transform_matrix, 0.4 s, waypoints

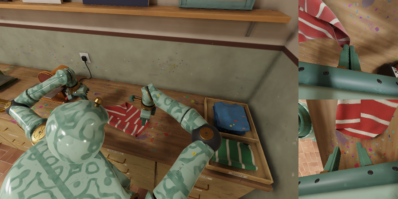R 461 40 131, -6 18 -98, 87 49 4, 38. L 366 437 133, 20 -2 -98, -49 87 -12, 2. Base. Camera 98 -279 738, 58 45 -68, 60 -80 -1
right matrix: -0.487 0.871 -0.060 0.461 0.854 0.490 0.178 0.040 0.184 0.035 -0.982 0.131; gripper: 0.038
left matrix: -0.850 -0.486 0.203 0.366 -0.500 0.866 -0.021 0.437 -0.166 -0.119 -0.979 0.133; gripper: 0.002
base: 0.000 0.000 0.000

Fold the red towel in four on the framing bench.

right matrix: -0.487 0.871 -0.062 0.463 0.853 0.490 0.180 0.039 0.187 0.035 -0.982 0.131
left matrix: -0.850 -0.487 0.200 0.368 -0.500 0.866 -0.017 0.436 -0.165 -0.115 -0.980 0.132; gripper: 0.000
base: 0.000 0.000 -0.001
